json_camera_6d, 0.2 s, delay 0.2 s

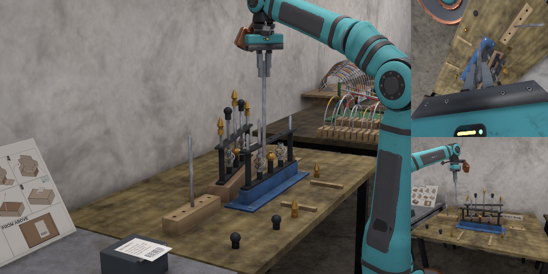R 184 -200 1647, 3 97 23, -98 7 -19, 11. Base. Camera 1410, -3 -97 -23
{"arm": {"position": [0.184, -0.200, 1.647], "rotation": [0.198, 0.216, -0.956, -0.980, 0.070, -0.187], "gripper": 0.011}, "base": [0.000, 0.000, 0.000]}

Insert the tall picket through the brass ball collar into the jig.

{"arm": {"position": [0.247, -0.246, 1.729], "rotation": [0.199, 0.218, -0.955, -0.979, 0.077, -0.186], "gripper": 0.000}, "base": [0.000, 0.000, 0.000]}
